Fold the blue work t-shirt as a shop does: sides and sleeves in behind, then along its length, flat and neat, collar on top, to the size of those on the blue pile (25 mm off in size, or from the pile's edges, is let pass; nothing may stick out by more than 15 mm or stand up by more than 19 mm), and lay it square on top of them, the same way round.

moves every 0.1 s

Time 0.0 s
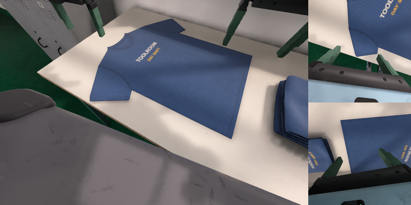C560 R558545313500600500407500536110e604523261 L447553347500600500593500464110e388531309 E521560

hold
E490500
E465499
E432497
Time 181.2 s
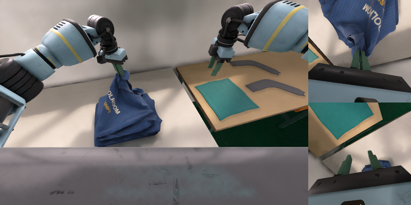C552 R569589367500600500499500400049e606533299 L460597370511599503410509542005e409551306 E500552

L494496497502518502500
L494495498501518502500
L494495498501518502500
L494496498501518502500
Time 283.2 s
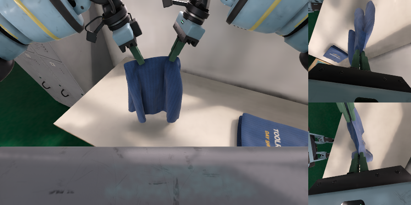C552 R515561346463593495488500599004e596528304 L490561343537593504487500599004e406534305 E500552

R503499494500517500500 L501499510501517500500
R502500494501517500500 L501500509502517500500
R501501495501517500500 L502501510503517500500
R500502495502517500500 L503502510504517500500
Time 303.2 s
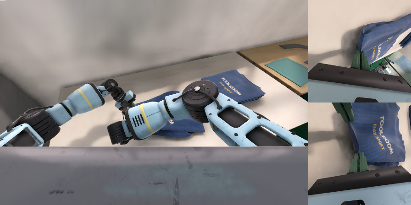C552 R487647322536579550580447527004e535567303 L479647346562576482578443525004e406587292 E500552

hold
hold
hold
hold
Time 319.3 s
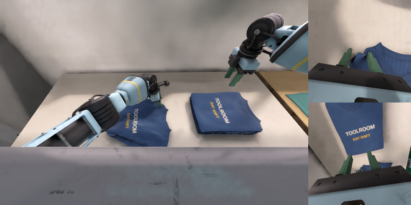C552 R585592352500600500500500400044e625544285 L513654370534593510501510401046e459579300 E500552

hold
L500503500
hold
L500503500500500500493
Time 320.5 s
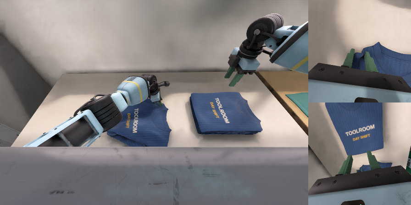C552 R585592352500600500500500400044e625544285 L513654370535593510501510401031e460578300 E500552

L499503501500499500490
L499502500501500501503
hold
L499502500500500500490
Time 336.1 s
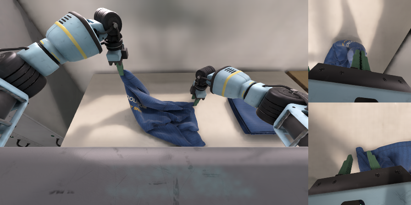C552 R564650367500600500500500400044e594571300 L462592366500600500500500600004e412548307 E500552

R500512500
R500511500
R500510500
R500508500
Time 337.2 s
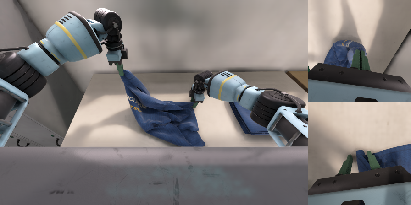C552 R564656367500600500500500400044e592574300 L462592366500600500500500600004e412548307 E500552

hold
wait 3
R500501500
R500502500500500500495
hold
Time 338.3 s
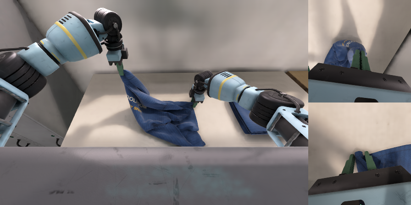C552 R564656367500600499500499400031e591574301 L462592366500600500500500600004e412548308 E500552

hold
R500502500501500500500
hold
hold
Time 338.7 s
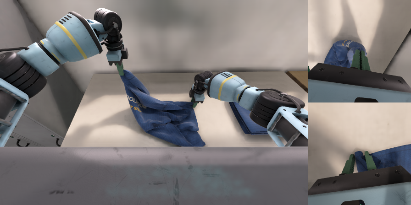C552 R564656367500600500500500400031e591574301 L462592366500600500500500600004e412548308 E500552

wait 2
R500503500500500500490
R500503500500500500490
R500502500500500500490
hold
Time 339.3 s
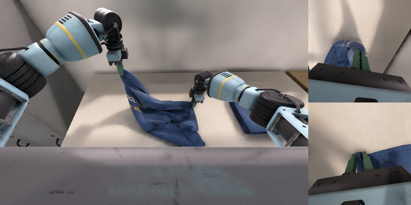C552 R564656367500600499500499400020e591574301 L462592366500600500500500600004e412548308 E500552

R501502501501500500493
hold
hold
hold
R500503500500500499495
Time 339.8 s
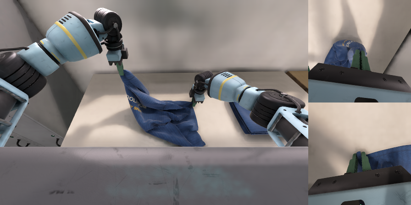C552 R564656367499600500500500400013e592574300 L462592366500600500500500600004e412548308 E500552

hold
hold
hold
hold
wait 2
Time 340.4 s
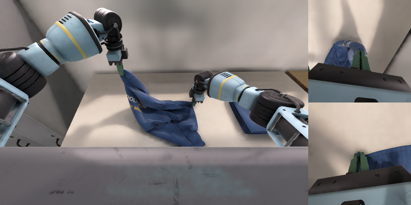C552 R564656367500600500500500400007e591574301 L462592366500600500500500600004e412548308 E500552

R500502500500500500495
hold
hold
hold
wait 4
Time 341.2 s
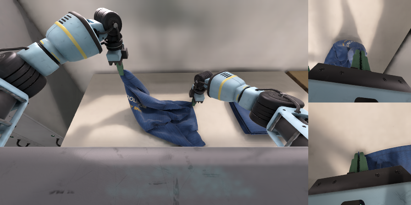C552 R564656367500600500500500400004e591574301 L462592366500600500500500600004e412548308 E500552

R502493500 L498498501
R502483499 L495496501
R502477500 L494495501
R502477499 L494496500
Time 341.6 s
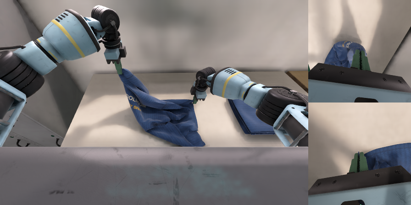C552 R564649367500600500500500400004e595571300 L460590366500600500500500600004e411547307 E500552

R502477500 L494496500
R503477500 L494495501
R503473500501500500500 L492492501501500500500
R504468500 L490489501
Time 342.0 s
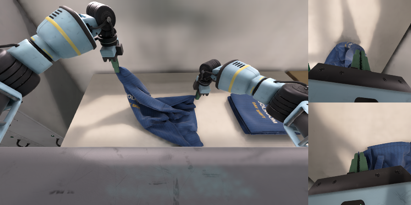C552 R566638367500600501500501400004e600566300 L457588367500600501500499600004e410546307 E500552

R505465500501500500500 L489487501501500500500
R505466500 L490488501501500500500
R504467501501501500500 L490488501
R504466501 L490488501501500500500
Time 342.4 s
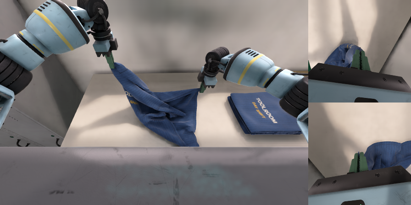C552 R568623367500600503500503400004e605559299 L453582367500600502500498600004e407544306 E500552

R505466501501500500500 L489488501502500500500
R505466501 L489488501
R504466500501500500500 L489487501501501500500
R504465500 L489487501
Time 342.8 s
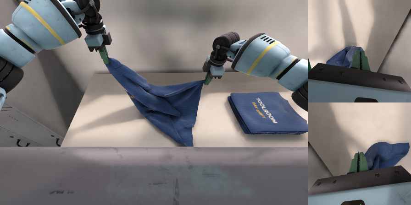C552 R570608367500600505500505400004e608552298 L448577368500600504500496600004e404541304 E500552

R505466501501500500500 L490488501501500500500
R505466501501500500500 L490487501502500500500
R503466501501500500500 L489484502e494488496
R502465502502500500500 L489481502502500500500e494483496
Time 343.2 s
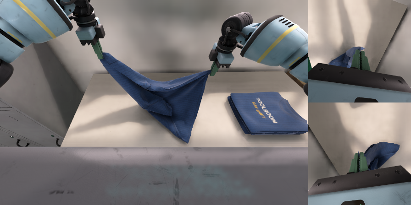C552 R571593368500600506500506400004e609546298 L443570368500600506500494600004e402537303 E500552

R502466502502500500500 L489480502502500500500e495484496
R502466502502500500500 L488480502502500500500
R501466503502500500500 L488479502502500500500
R501466503502500500500 L489479502502500500500
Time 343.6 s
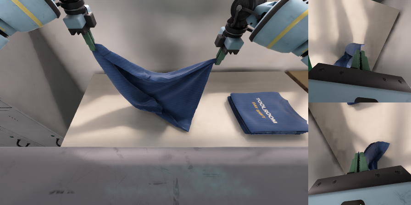C552 R572578369500600509500509400004e609539298 L438561369500600509500491600004e400532302 E500552

R502466502502500500500 L489480503502501500500e497486496
R502465502502500500500 L489480503502501500500e497483495
R501465502502500500500 L488479502503500500500e497485495
R501465503502501500500 L488479502
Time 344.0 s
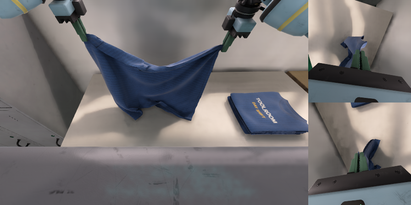C552 R573563370500599512500512401004e607533298 L433552371500599512500488599004e398526300 E500552

R502466503502500500500 L488480502502500500500
R502467502502500500500 L489481503502500500500
R502465502503500500500 L489479503503500501500
R502465502 L490478502
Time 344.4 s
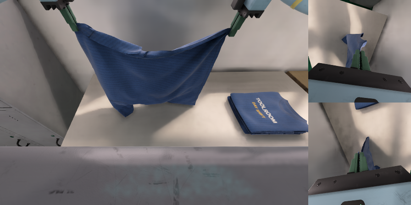C552 R574548371500599515500515401004e604525299 L428544372500599515500485599004e399521299 E500552

R501468503503500500500 L492478502503500500500
R500470504503500500500 L494477504503500500500
R500470503503500500500e492477497 L495476504503501500500
R500470503504500500500e492475496 L496475504504501500500
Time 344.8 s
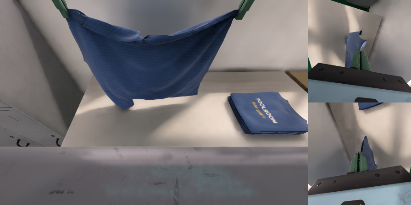C552 R574535373500598519500519402004e600516298 L426534373500598519500481598004e401516298 E500552

R500470503504501500500 L495476503504500500500
R499469503504500500500 L495475503504500500500
R500471504504500500500 L495477503503500500500
R500471504504500500500 L496477504504500500500
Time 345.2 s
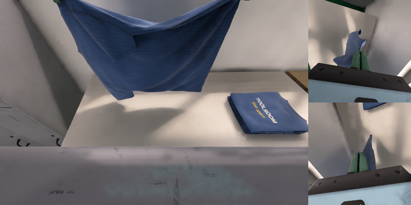C552 R574523374500597524500524403004e595509298 L424524374500597523500477597004e404511298 E500552

R500470503503500500500 L496476504504500500500
R500472503503500500500 L496477503503500500500
R500482502 L497485502
hold
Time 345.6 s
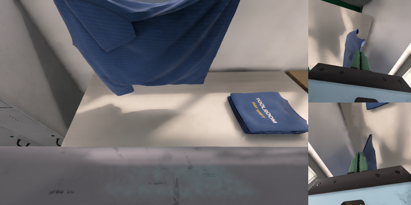C552 R574512375500596528500528404004e587502297 L422516376500596527500473596004e409505297 E500552

L500500501501500500500
hold
hold
hold
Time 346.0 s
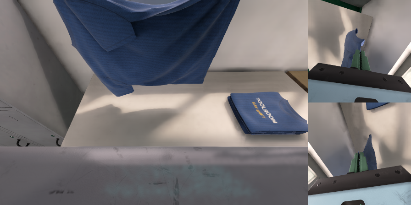C552 R574512375500596528500528404004e587502297 L422515376500596528500472596004e409505297 E500552

hold
hold
hold
hold
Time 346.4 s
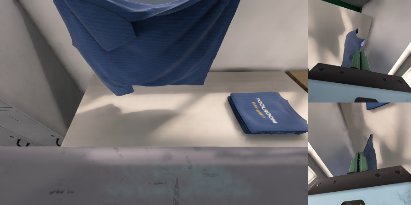C552 R574512375500596528500528404004e587502297 L422516376500596528500472596004e409505297 E500552

hold
hold
hold
B497498500
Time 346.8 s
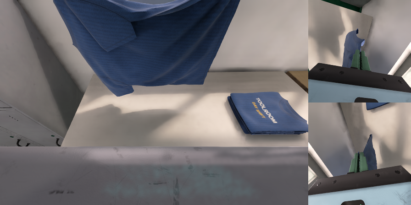C552 R574512375500596528500528404004e587502297 L422516376500596528500472596004e409505297 E500552

B488492500
B475485500
B462478500
B455473501
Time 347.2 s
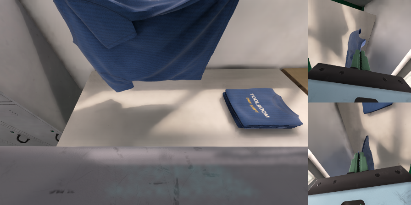C552 R574513375500596527500527404004e586502299 L422516376500596527500473596004e408505299 E500552

B453471501
B457474500
B466480500
B480488500
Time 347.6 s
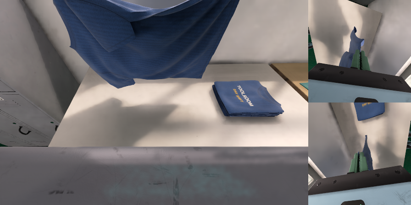C552 R574512376500596528500528404004e586502299 L422515376500596528500472596004e407505299 E500552

hold
hold
hold
L500501501
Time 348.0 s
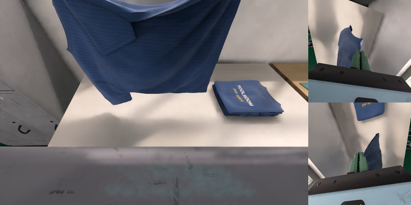C552 R574513375500596527500527404004e588502296 L422516376500596527500473596004e409505296 E500552

hold
hold
hold
R499501502
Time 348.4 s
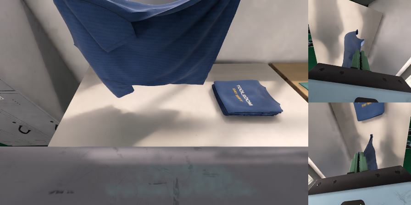C552 R574512375500596528500528404004e587502297 L422516376500596528500472596004e408505297 E500552

hold
hold
R501500499 L501499499
hold
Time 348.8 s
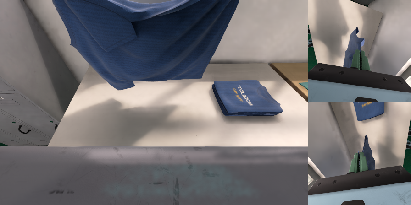C552 R574512375500596528500528404004e587502297 L422516376500596528500472596004e408505297 E500552

hold
hold
hold
R500499499
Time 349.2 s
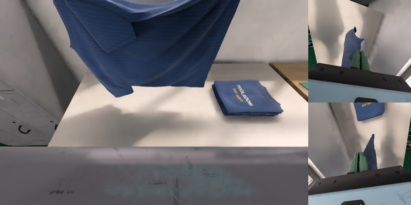C552 R574513375500596528500528404004e587502297 L422516376500596528500472596004e409506297 E500552

hold
hold
R500509505 L499508505
R500519510 L498516509
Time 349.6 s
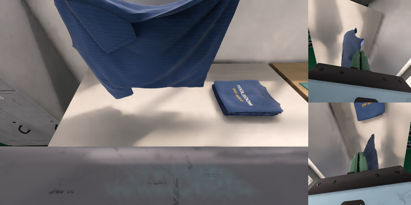C552 R574515377500596528500528404004e588503298 L422518377500596528500472596004e409506298 E500552

R501524512 L497521512
R501522511 L497519512
R501521510 L497518510
R501521510 L498518510
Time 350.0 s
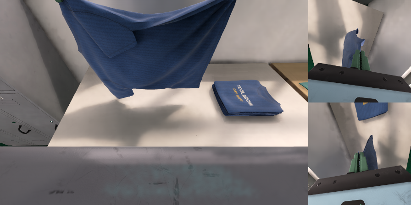C552 R574525381500596527500527404004e589508300 L421526382500596528500472596004e408510299 E500552

R501521511 L498519511
R501522512 L498520512
R500523511 L497519512
R500523509 L498519510
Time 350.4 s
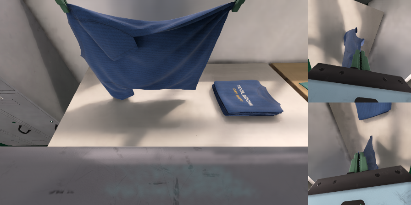C552 R574535386500596527500527404004e589513302 L420535386500596528500472596004e410514301 E500552

R501524501 L499523500
R501527492500500500500 L499527491500500500500
R500528488499500500500 L499528487499500500500
R500528487 L500528487
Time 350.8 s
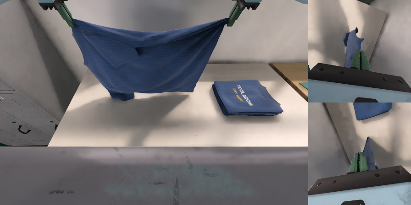C552 R574547383500596527500527404004e598520301 L420546383500596527500473596004e401522300 E500552

R500529488 L500529488499500500500
R500530488499500500500 L500530488
R500529488498500500500 L500529488499500500500
R500529488 L499529487498500500500
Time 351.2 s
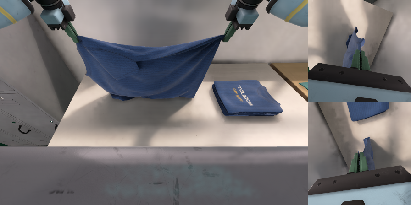C552 R574560378501597525500525403004e607527298 L420560378500597526500474597004e391529296 E500552

R500529488499500501500 L499528487
R501529488 L500529488
R501529488499500500500 L500529488499501500500
R500529488498500500500 L500529488
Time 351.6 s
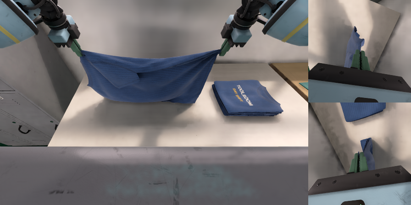C552 R574572373500597524500524403004e613534295 L420572373500597524501476597004e385536293 E500552

R499529488 L500528488499500499500
R500530488 L500529488
R500529488499500500500 L500529488499500500500
R500529488 L500529488
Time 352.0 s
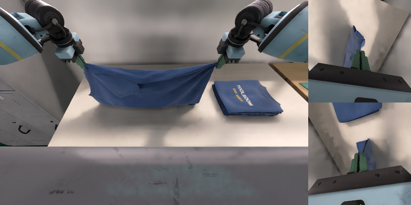C552 R574585367500598522500522402004e617540292 L420585368500597523500477597004e381541289 E500552

R500529488499500500500 L500529488499500500500
R501529487 L500529487
R500526483 L500525484
R500524479501500500500e513506487 L499521480
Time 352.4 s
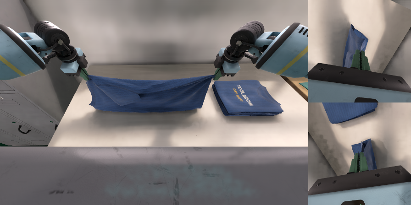C552 R574597361500598522500522402004e621545288 L420597361500598522500478598004e377547285 E500552

R500523477 L499520478501500500500
R500523477501500500500 L500520478502500500500
R500523477501500500500 L500521478
R500523477502500500500 L500521479501500500500
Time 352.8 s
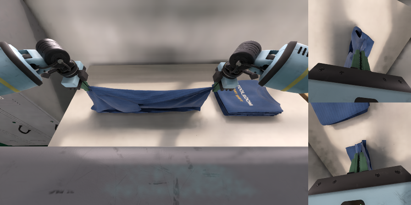C552 R574607351500597524500524403004e627548282 L420606352500597524500476597004e371550279 E500552

R500523477 L500520479502500500500
R500523477501500501500 L500520478
R500522477502500501500 L500520479502500500500
R500523477502500500500 L500521479
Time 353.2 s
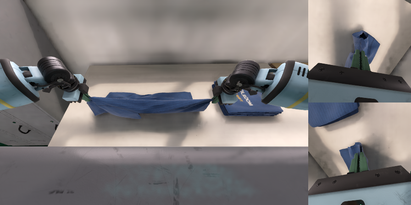C552 R574616342500597526500526403004e631552276 L420614344500597526500474597004e367553272 E500552

R500523477 L500521478501500500500
R500523477501500500500 L500520479502500500500
R500523478502500500500 L499520479
R501523477502500500500 L500520478501501500500
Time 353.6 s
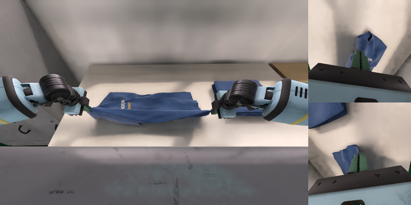C552 R574627331500596528500528404004e634556271 L420624333500596528500472596004e364555266 E500552

R500523477502500500500e505505490 L500520478502500500500e494501488
R500523477 L500520479502500500500
R500523478501500500500 L499521479502500500500
R500523477502500500500 L500521479
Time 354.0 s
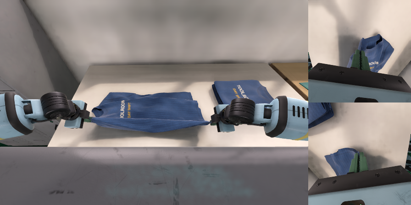C552 R574637321500595530500530405004e636559266 L420633323500595531500469595004e362557261 E500552

R500523477502500500500 L500520479502500500500
R500523477502500500500 L500520479
R500522477502500500500 L499520478502500500500
R500523477 L500520479
